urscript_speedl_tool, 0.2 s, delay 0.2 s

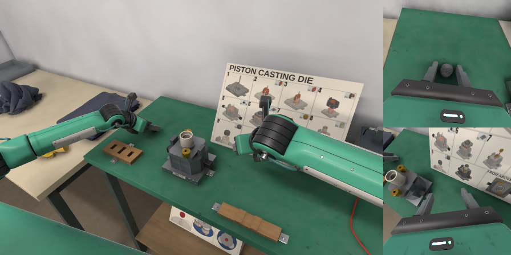R 124 470 503, -7 73 68, 100 0 10, 70. L -214 597 799, 50 67 55, 75 -1 -66, 47. Base. Camera 622, -5 61 79, 100 9 0

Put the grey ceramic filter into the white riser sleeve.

speedl(in_tool([0.000, 0.000, 0.000, 0.00, 0.00, 0.00]), a=5) # right
rq_move(92) # right
speedl(in_tool([-0.001, -0.002, 0.000, 0.00, 0.00, 0.00]), a=5) # left
rq_move(177) # left
set_base([0.000, 0.000, 0.00])
